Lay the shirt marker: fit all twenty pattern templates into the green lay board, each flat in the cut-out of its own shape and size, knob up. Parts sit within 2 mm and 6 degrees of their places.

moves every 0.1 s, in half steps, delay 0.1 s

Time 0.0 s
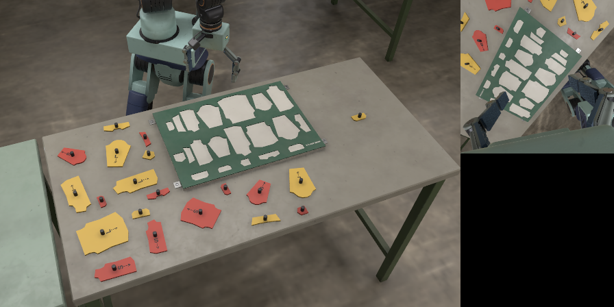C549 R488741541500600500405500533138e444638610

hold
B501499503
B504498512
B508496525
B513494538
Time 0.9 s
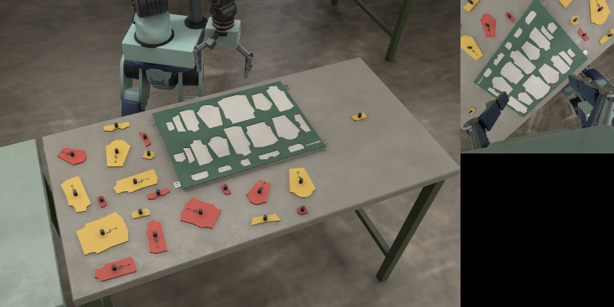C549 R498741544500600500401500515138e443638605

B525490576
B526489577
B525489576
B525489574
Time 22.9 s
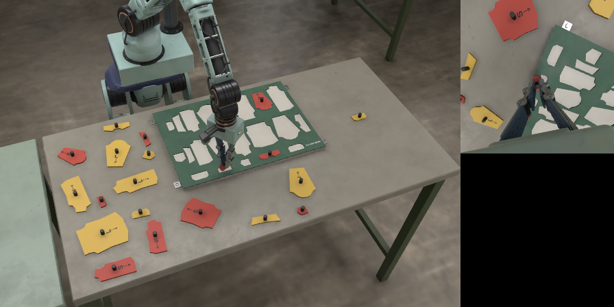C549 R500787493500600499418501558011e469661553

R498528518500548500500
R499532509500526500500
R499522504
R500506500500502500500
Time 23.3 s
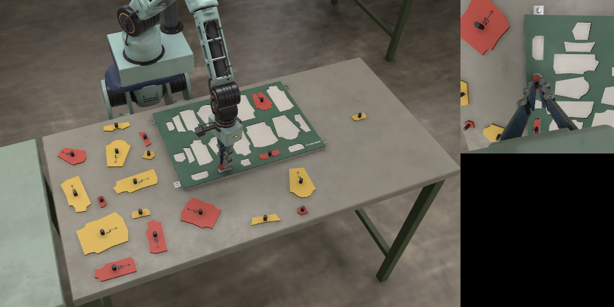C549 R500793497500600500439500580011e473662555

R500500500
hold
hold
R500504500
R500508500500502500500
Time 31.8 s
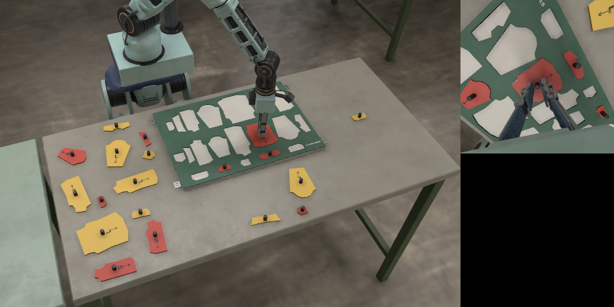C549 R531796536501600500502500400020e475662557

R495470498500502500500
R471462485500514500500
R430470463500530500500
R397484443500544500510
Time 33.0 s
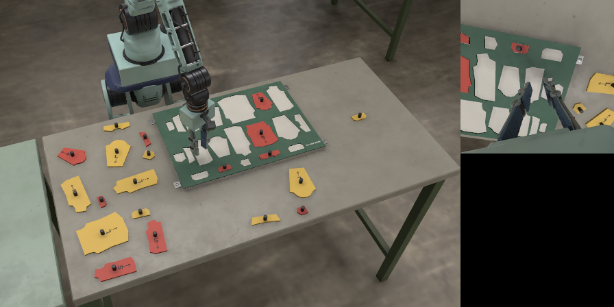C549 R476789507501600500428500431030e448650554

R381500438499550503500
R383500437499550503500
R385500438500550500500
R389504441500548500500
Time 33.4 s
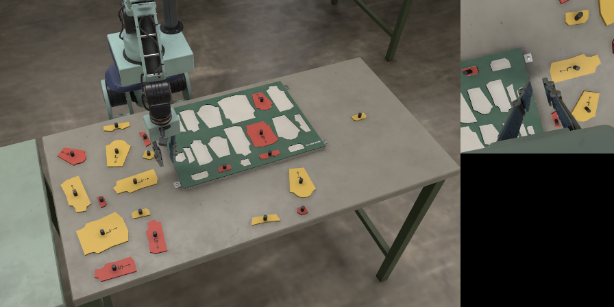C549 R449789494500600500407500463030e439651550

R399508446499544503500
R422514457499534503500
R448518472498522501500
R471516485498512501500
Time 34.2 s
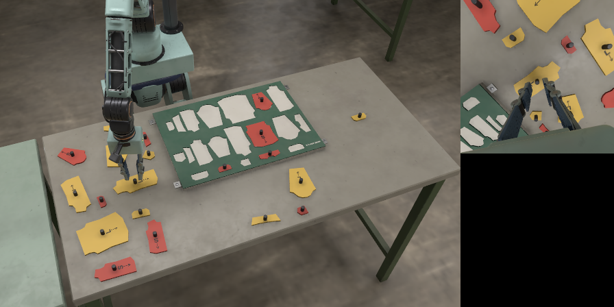C549 R427793483500600499400500495030e431657541

R500506500
R502514499
R502522499
R502526499
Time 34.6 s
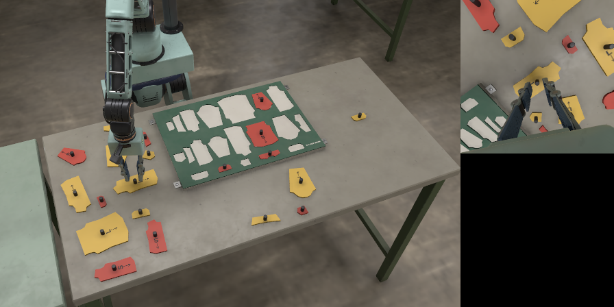C549 R427795483500600499400500495030e431657540

R501522502
R500514500
R500508500500500500470
hold
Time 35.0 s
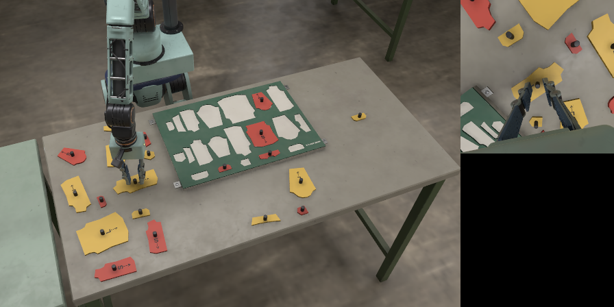C549 R428799483500600499400500495030e432659537

hold
hold
hold
hold
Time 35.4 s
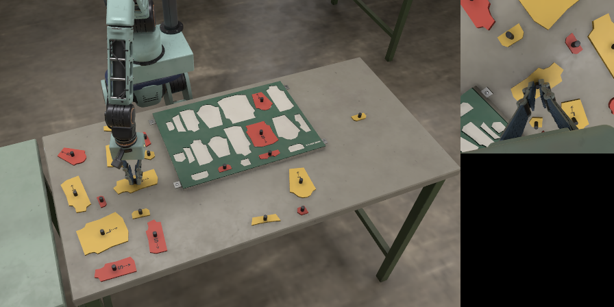C549 R428799483500600499400500495011e432660537

R500488500
R501468502
R522450514500488500500
R557442531500470500500
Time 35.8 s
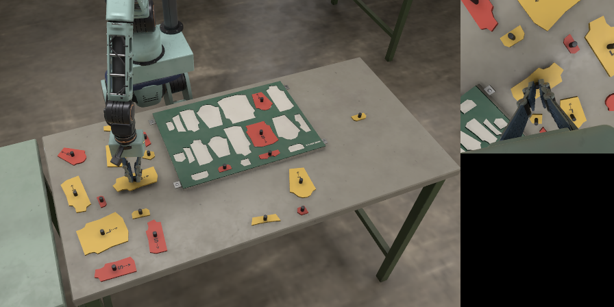C549 R428794483500600499400500494011e432658539

R589454549503456501500
R608474560503446501500
R613492564502442499500
R616500565499440498500
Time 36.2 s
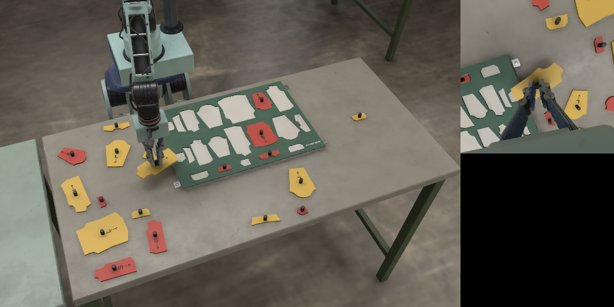C549 R448786494499600500408499460011e437651549

R618500565500438500500
R615500564502440499500
R615500564502442499500
R613500564502442499500
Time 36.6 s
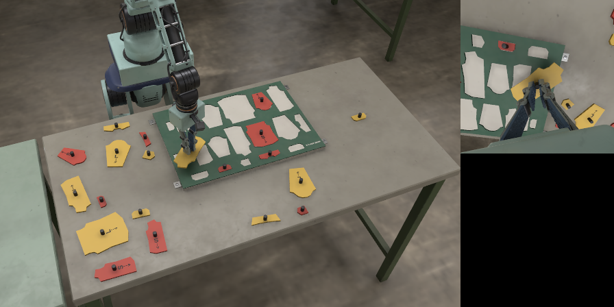C549 R474786507499600499435499424011e444649555

R616500565501440497500
R613502562501440497500
R608508560499444498500
R598516555500452500500
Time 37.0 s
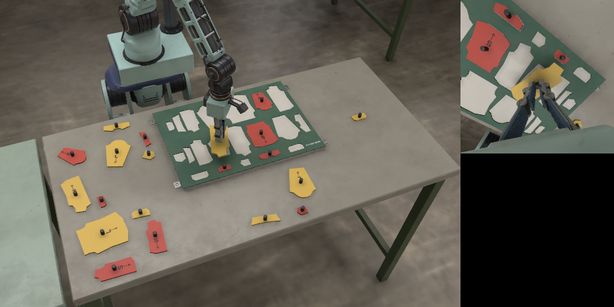C549 R499787521500600499475499403011e453650557

R571524541502464499500
R541530522501478497500
R518526509
R503512503499498498500
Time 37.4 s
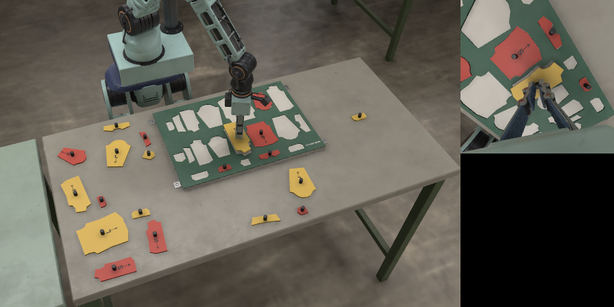C549 R512792528500600500498500400011e462655556

hold
hold
hold
R500504500
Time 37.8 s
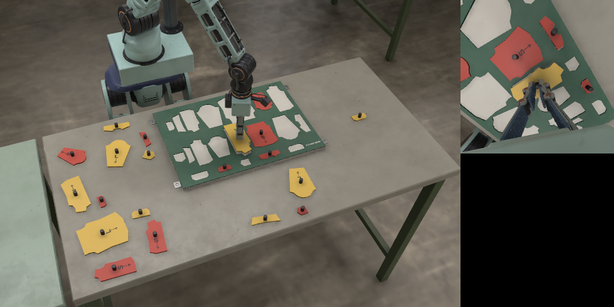C549 R512793528500600499499499400011e463655555

R500508500500498500500
R500510500
R500508500
R500508500
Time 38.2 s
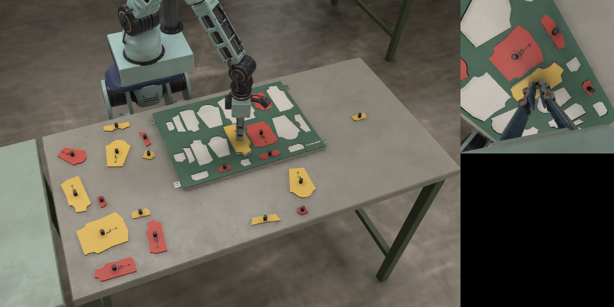C549 R512795528500600499500499400011e464656555

R500508500
R500506500
hold
hold
R500502500501500502510
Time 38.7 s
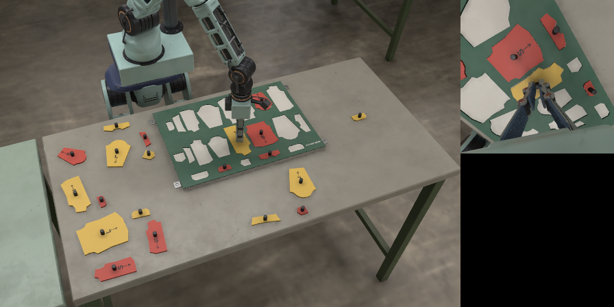C549 R512796528500600499500499400011e464657554

R500502500501500502509
hold
hold
R500488500
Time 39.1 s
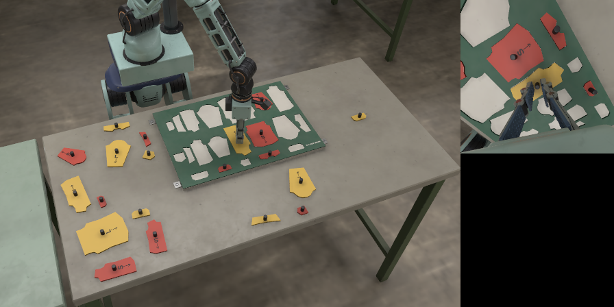C549 R512796528500600500500500400020e465657554

R499470498
R475462494499506498500
R431470486500516500500
R398482476500522500510
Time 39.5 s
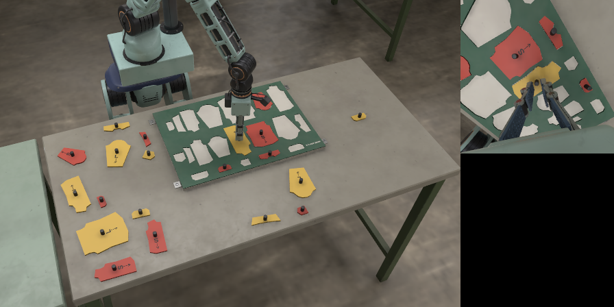C549 R510791528500600499498499400020e461654556

R385494474500526500500
R381498474500528500500
R381500474501528502500
R378500473501526502500
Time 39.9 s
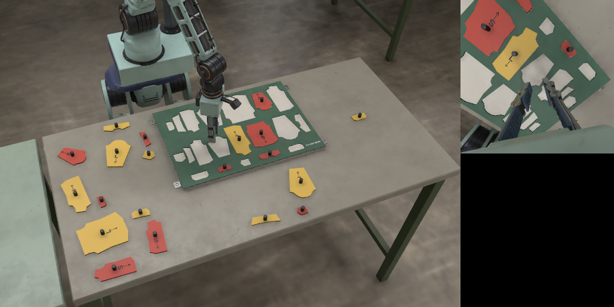C549 R486789523501600499479499402030e448648559

R381500474501526502500
R381500474501526502500
R381500474500526500500
R388504476500526500500
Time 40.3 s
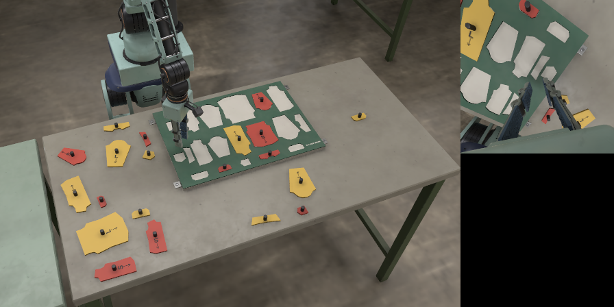C549 R460789517500600500460500408030e437645559

R404510479501522502500
R425516484501516502500
R452518489499510503500
R473514495499506503500
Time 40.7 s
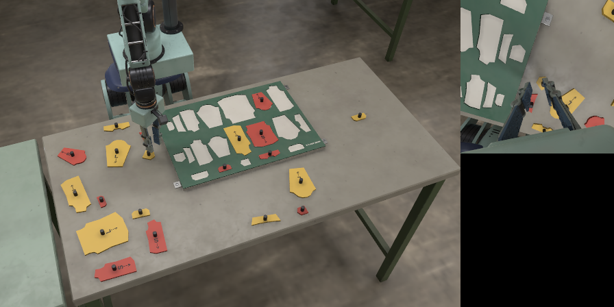C549 R438791513501600500446501416030e428646557

hold
hold
hold
hold
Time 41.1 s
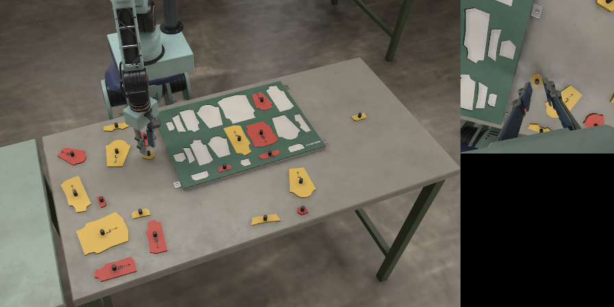C549 R435793513500600500443500418030e427646555

R500510500
R500520500
R502526499
R502524499
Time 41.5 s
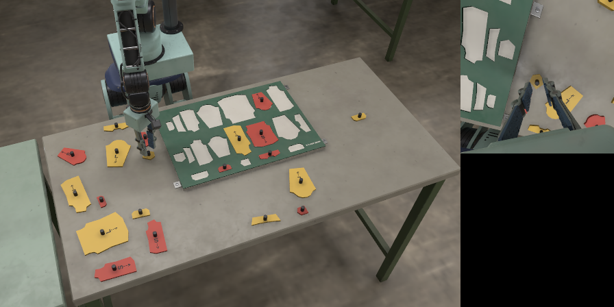C549 R435795513500600500443500418030e428648554

R500518500
R498510501500502500470
R500506500
R500502500500500500500
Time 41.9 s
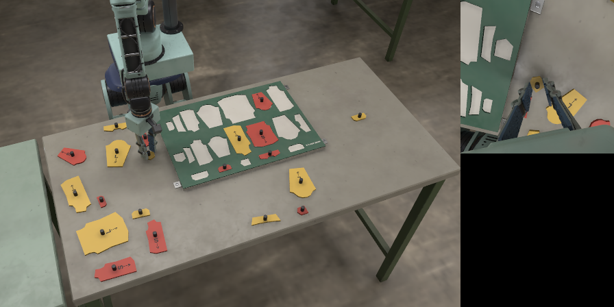C549 R435799513500600500443500418028e428650550

hold
hold
hold
R500496500
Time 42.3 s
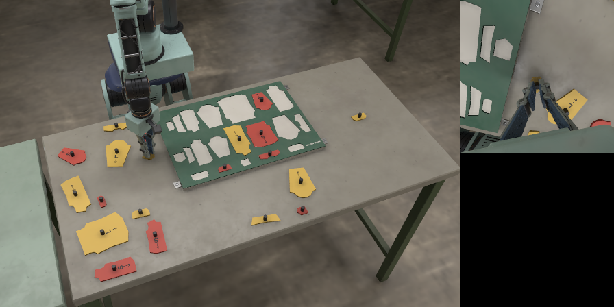C549 R435799513500600500443500418011e428650550

R502478499
R506458498500506500500
R532444495500534500500
R562446491500562500500
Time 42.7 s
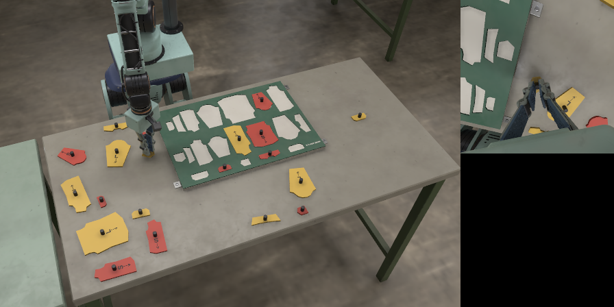C549 R436794512500600500442500419011e428647554

R579466489500578500500
R585490487500586500500
R578510488500580500500
R569520491499570498500
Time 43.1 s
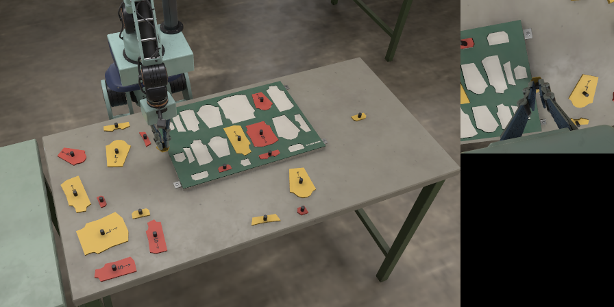C549 R451787510499600499408499461011e438645559

R545528495499548498500
R522530497499524498500
R509520497499510498500
R502506499
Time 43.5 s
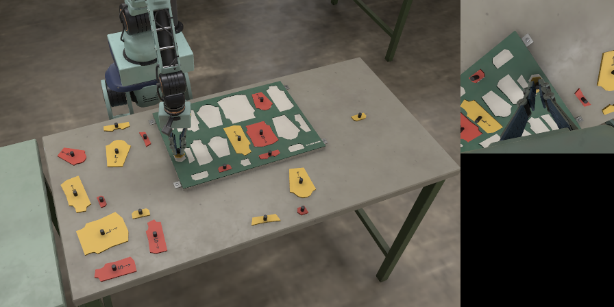C549 R462792508500600500400500497011e447649555

R500500500
R500500500500500500500
hold
R498504501
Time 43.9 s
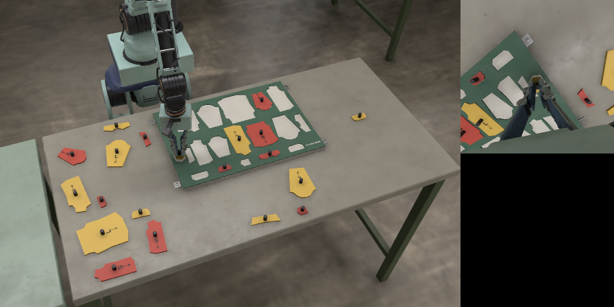C549 R462793508500600500400500498011e447650554

R498508501
R498510501
R500510500
R500510500
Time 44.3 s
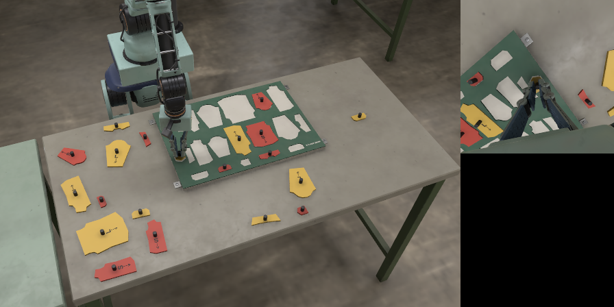C549 R462795508500600500400500498011e447651553

R500508500
R500506500
hold
hold
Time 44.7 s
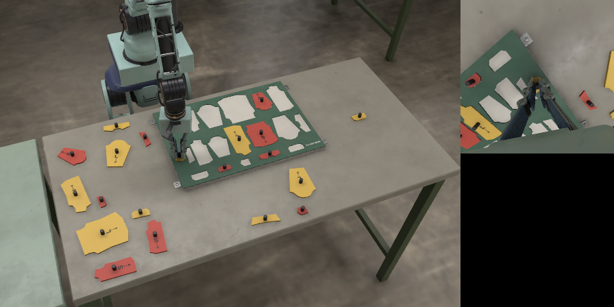C549 R462796508500600499400500498011e448651552

R501500502500500500510
hold
hold
hold
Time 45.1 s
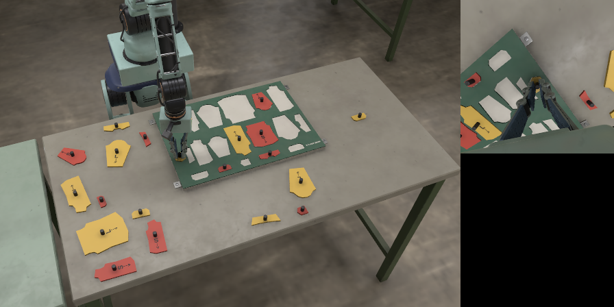C549 R462796508500600500400500498016e448651552

R499490498
R497470499
R471462502500498500500
R427468509502494499500
